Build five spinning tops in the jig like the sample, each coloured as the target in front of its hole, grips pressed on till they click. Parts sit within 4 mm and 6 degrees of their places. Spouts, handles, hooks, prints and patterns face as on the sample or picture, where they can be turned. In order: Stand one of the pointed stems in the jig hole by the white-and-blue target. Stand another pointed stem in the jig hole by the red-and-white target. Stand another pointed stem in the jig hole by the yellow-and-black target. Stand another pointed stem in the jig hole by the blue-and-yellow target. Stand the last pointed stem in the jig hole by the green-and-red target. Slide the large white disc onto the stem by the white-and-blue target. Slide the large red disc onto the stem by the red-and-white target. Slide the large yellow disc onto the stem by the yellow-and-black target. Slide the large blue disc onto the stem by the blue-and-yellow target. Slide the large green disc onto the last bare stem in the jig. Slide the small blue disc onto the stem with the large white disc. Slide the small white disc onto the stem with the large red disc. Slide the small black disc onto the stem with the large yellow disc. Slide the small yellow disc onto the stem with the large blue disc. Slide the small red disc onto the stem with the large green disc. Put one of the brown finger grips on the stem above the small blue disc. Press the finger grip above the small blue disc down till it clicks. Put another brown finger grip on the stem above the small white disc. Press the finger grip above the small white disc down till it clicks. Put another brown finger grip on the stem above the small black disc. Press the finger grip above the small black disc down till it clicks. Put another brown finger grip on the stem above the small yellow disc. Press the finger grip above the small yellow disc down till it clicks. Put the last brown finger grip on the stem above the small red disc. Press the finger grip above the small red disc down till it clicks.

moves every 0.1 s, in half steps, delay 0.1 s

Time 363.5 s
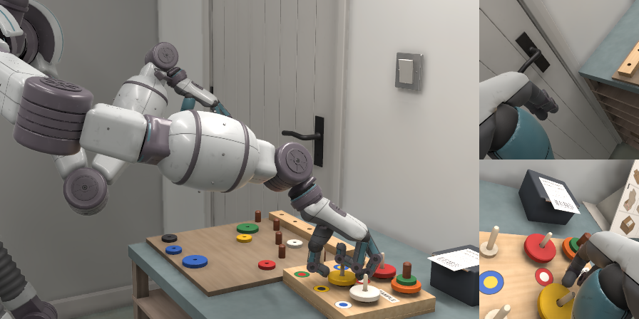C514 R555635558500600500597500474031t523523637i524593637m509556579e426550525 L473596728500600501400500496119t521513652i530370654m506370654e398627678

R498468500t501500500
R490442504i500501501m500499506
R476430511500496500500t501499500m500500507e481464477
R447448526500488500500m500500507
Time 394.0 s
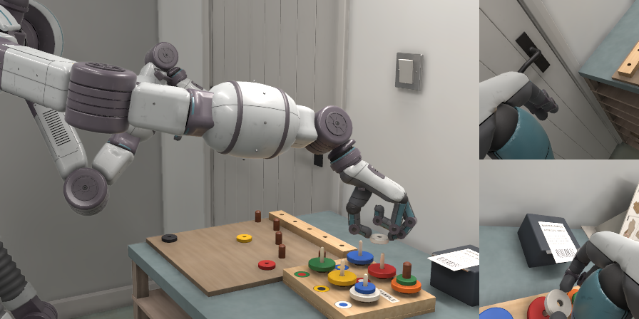C514 R576619569500600500596501472018t524532634i526583636m509556579e443544541 L473596728500600501400500496119t521513652i530370654m506370654e398627678

Rt501505498i501495498
Rt500503499i500496499
Ri500497499m500499502
R500504500m500499503
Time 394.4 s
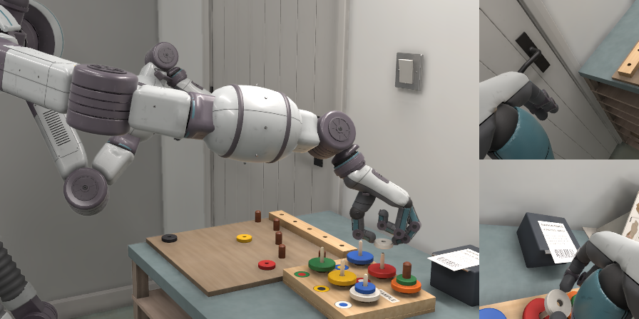C514 R577621568500600500596500474018t524532634i526583636m509556579e443545541 L473596728500600501400500496119t521513652i530370654m506370654e398627678

R500512500m500499503
R502520502m500500503
R502522502
R500522500
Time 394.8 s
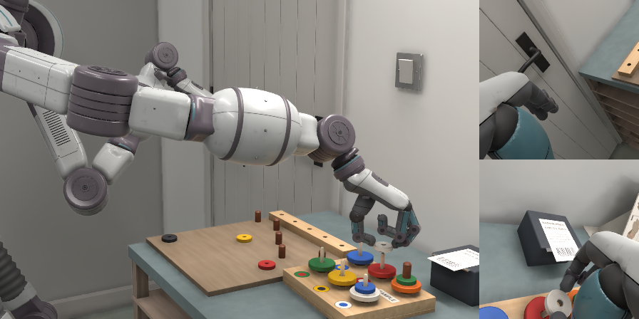C514 R577623568500600500596500474017t524532634i525583636m509555582e443546542 L473596728500600501400500496119t521513652i530370654m506370654e398627678

R498526498
R498532500500498500500
R500532500
R500526500500500500500t500502499i500498499
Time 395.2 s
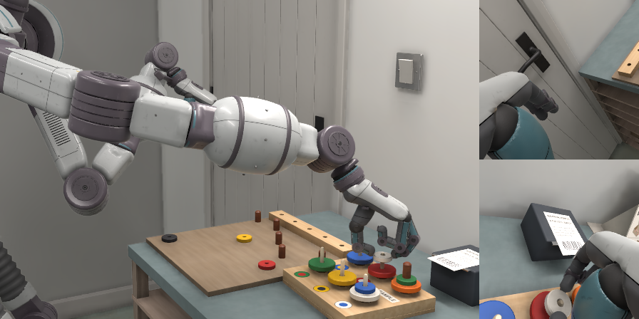C514 R577629568500600500597500474017t524532634i525583636m509555584e444549543 L473596728500600501400500496119t521513652i530370654m506370654e398627678

R500516500t500501500i500499500
R500506500t500499500i500501500
hold
Rt500498500i500502500
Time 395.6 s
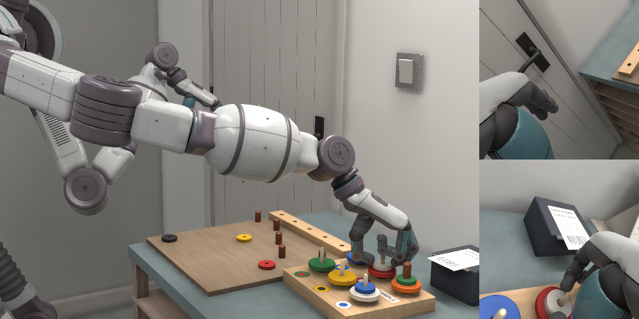C514 R577633568500600500597500474018t524532634i525583636m509555584e444550544 L473596728500600501400500496119t521513652i530370654m506370654e398627678

Rt500498500i500502500
Rt500499500i500502500m500499504
R500498500m500499506
R500484500m500500507
R498468502m500500505
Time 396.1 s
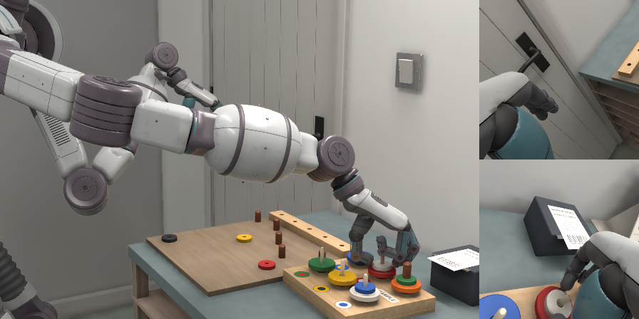C514 R577633568500600500597500474020t524530634i525586636m509554587e444550544 L473596728500600501400500496119t521513652i530370654m506370654e398627678

R486448509500496500500
R467440517500492502500
R443450532500486500500m500500501
R418472545500480500500
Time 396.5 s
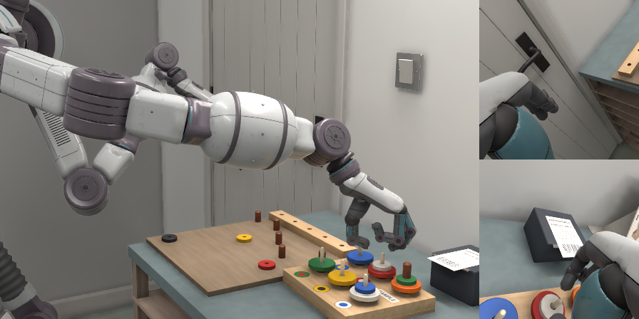C514 R574623570500600500597500477020t524530634i525586636m509554592e441546539 L473596728500600500400500496119t521513652i530370654m506370654e398627678

R406490551502476502500e446484442
R404494552502476502500e448484448
R404500554502476502500
R404504556502476502500
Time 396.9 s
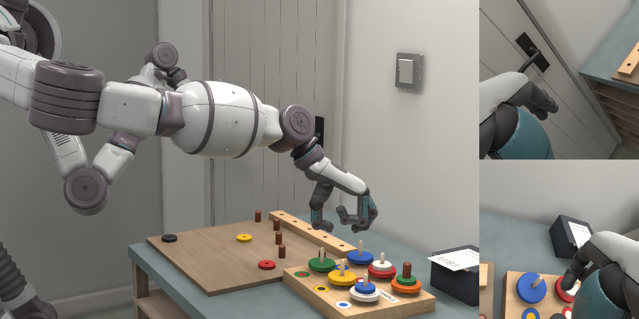C514 R555618580501600499600499493021t524530634i525586636m509554593e430542527 L473596728500600500400500496119t521513652i530370654m506370654e398627678

R404506556502476504500
R404506554502476504500
R404508554502476502500
R404512554502476502500
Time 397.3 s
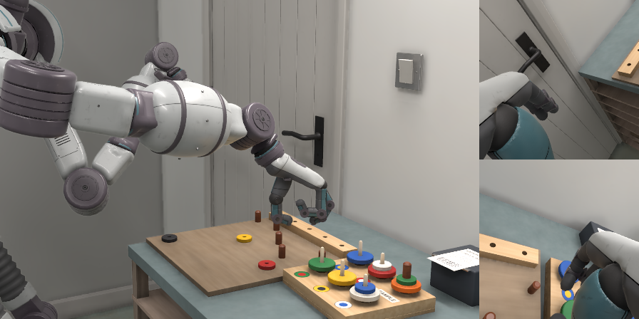C514 R534619592501600499599499511021t524530634i525586636m509554593e420542519 L473596728500600500400500496119t521513652i530370654m506370654e398627678

R406512555502476502500e469494479
R406512555502476502500
R406514555502476504500
R404516554500474504500
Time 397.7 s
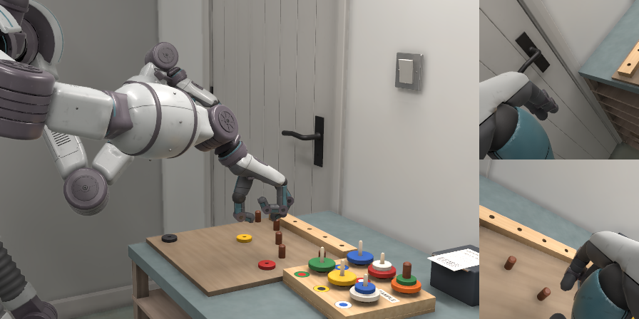C514 R514621604501600500596499528021t524530634i525586636m509554593e412541514 L473596728500600500400500496119t521513652i530370654m506370654e399627678

R404516554500476502500
R406518553502476502500
R408520555502476502500e486504493
R406522553502476502500e490504496
